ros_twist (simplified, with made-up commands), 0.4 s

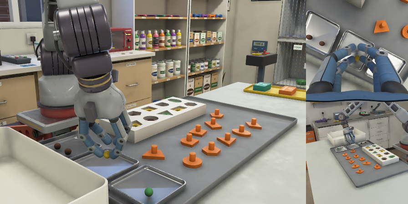R 813 -206 59, -16 30 -94, 88 48 1, 2, tips 18 -9 147, 18 9 146, -18 13 148, -18 -13 148. Base. Camera 1270 -583 318, -64 72 -27, 74 67 1

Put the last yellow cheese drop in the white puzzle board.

twist: {linear: {x: -0.055, y: 0.208, z: 0.028}, angular: {x: 0.00, y: 0.00, z: 0.00}}
gripper: {position: 0.003}
thumb: {thumb_x: 0.000, thumb_y: 0.000, thumb_z: 0.000}
index: {index_x: 0.000, index_y: 0.000, index_z: 0.000}
middle: {middle_x: 0.000, middle_y: -0.005, middle_z: -0.004}
ring: {ring_x: 0.000, ring_y: 0.006, ring_z: -0.002}
cmd_vel: {linear: {x: 0.000, y: 0.000}, angular: {z: 0.000}}
